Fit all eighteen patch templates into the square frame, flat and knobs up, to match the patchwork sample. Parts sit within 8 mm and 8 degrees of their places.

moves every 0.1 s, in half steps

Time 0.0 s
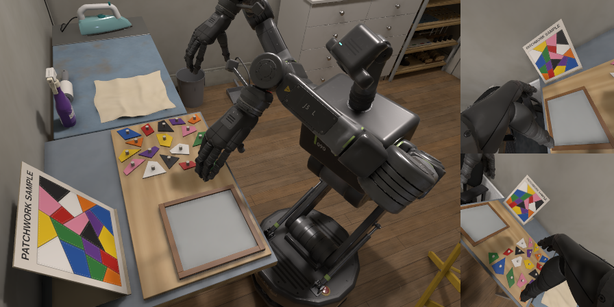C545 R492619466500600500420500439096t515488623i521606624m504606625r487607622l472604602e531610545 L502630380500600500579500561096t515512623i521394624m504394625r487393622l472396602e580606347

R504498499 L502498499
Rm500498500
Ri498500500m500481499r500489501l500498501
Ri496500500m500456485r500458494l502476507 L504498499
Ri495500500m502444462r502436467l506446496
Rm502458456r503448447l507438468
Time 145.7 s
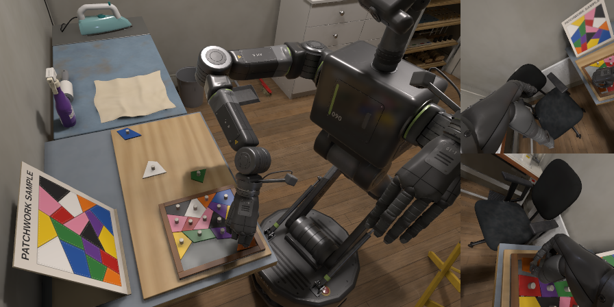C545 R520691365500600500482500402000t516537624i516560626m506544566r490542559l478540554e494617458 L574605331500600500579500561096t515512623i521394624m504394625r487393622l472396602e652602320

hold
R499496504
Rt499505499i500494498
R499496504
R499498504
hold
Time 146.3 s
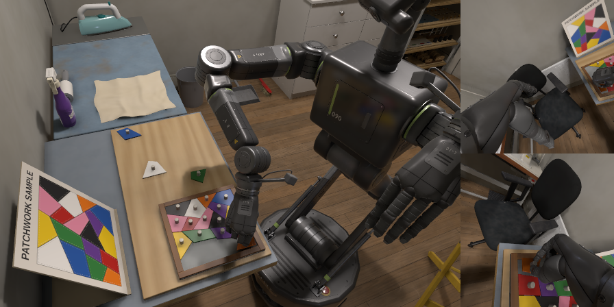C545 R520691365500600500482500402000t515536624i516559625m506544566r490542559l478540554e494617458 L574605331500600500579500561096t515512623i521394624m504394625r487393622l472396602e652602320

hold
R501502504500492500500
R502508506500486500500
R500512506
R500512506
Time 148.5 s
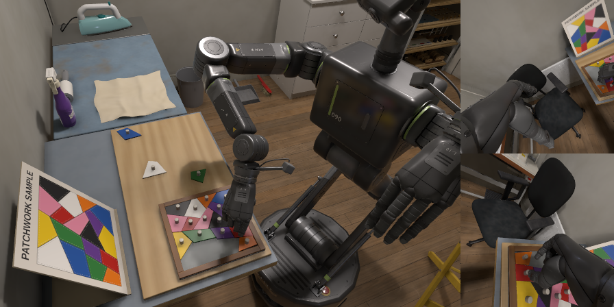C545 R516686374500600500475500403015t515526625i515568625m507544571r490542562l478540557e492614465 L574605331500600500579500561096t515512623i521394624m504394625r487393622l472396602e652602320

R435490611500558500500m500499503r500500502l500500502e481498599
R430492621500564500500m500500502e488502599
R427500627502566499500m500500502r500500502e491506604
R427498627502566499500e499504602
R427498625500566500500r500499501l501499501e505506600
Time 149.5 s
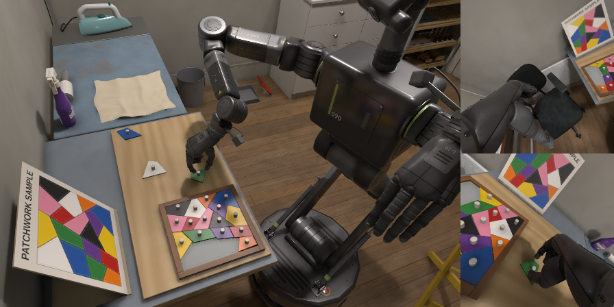C545 R485689426500600500406500466016t515525625i515568626m507543574r490540566l479539559e491617508 L574605331500600500579500561096t515512623i521394624m504394625r487393622l472396602e652602320

R484524527503514501500
R493510511
R501500502500502500500
hold
hold
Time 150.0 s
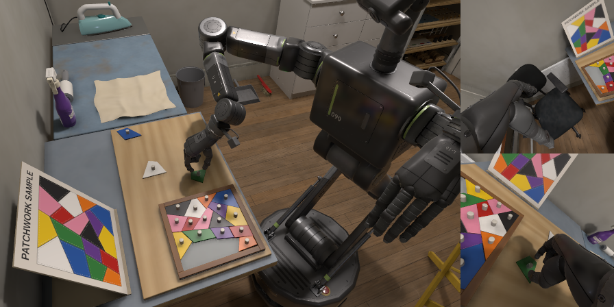C545 R483691428500600500404500471016t515525625i515568626m507543574r490540566l479539559e492619510 L574605331500600500579500561096t515512623i521394624m504394625r487393622l472396602e652602320

hold
hold
hold
R501500497
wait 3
R501508502t500504500i500497500
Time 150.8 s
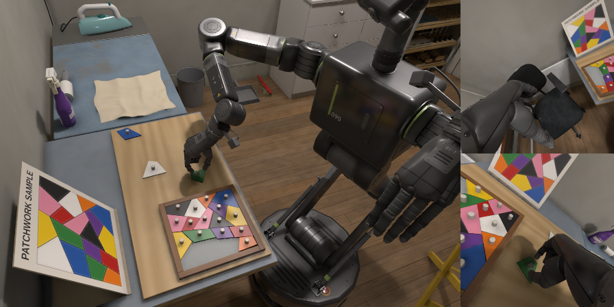C545 R483691427500600500404500471016t515525625i515568626m507543574r490540566l479539559e491619509 L574605331500600500579500561096t515512623i521394624m504394625r487393622l472396602e652602320

R501518502t500506500i500495500
R501524502t500506500i500495500
R501518502t500505500i500494500
R500510500t500505500i500494500
Rt500505500i501494500
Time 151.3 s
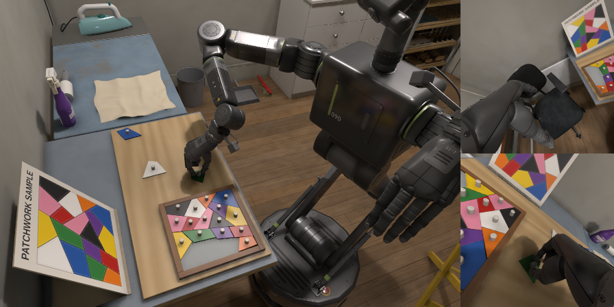C545 R483696428500600500404500471003t515534625i516560626m507543574r490540566l479539559e491621508 L574605331500600500579500561096t515512623i521394624m504394625r487393622l472396602e652602320

Rt500505500i501494500
Rt500502499i500498499
R501500502t501506498i501494498m500500498r500500499
Ri501493497m500500497r500500497l501500497
Rt501507498i501493498
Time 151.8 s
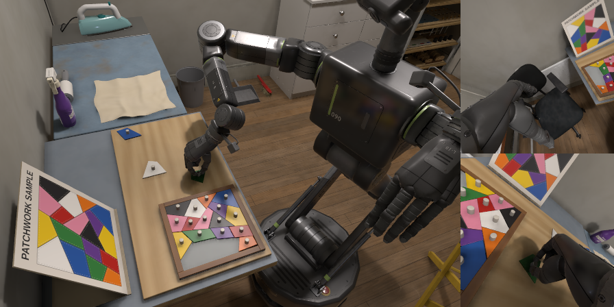C545 R483696428500600500404500471001t515535625i516558626m507543573r490540565l479539559e491621508 L574605331500600500579500561096t515512623i521394624m504394625r487393622l472396602e652602320

Rm500500497r500500497
R503494501m500500497r500500497l500500498
R502488499m500500497
R502476499
R501468497500496500500m500500497r500501498l500501498
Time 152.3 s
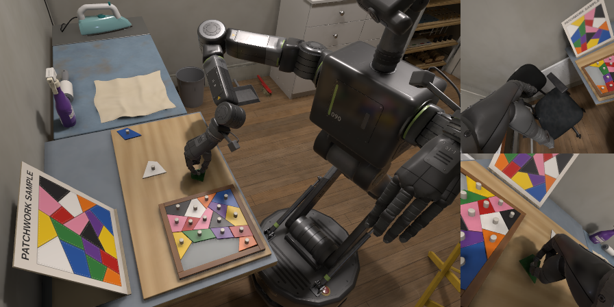C545 R484693427500600500404500470001t515535624i516558626m507544569r490540561l479539555e491620509 L574605331500600500579500561096t515512623i521394624m504394625r487393622l472396602e652602320

R504462488500488500500
R510460473500478500500
R520466449500458500500e497476484
R530474426500440500500
R535486405500424500500
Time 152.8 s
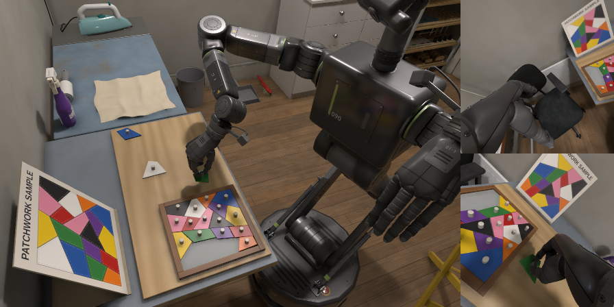C545 R488686417500600500418500443001t515535624i516558626m507544567r490541560l478540553e491616506 L574605331500600500579500561096t515512623i521394624m504394625r487393622l472396602e652602320

R540492395500416500500
R541496393498412501500e491484436
R543498392498410501500e492480427
R540498395497412499500
R540500395499414498500
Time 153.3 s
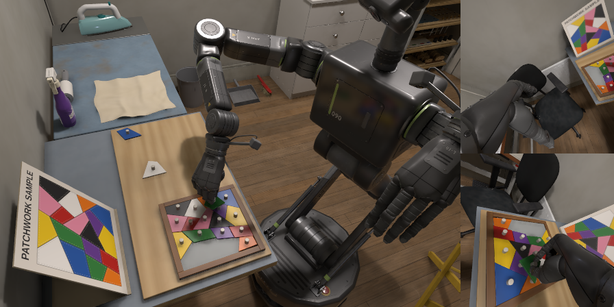C545 R497686394500600501469501405001t515535624i516558626m507544567r490541560l478540553e489612491 L574605331500600500579500561096t515512623i521394624m504394625r487393622l472396602e652602320

R538496400497418499500
R536498403498422501500
R536502407498424501500e504568412
R535504410498424501500
R532510426497434499500
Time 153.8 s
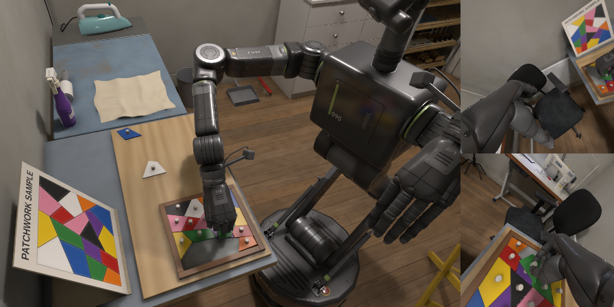C545 R506686369500600501537501407001t515535624i516558626m507544567r490541560l478540553e490621469 L574605331500600500579500561096t515512623i521394624m504394625r487393622l472396602e652602320

R525512445497450499500
R515518470498472501500
R507522489
R500518500
R499510504
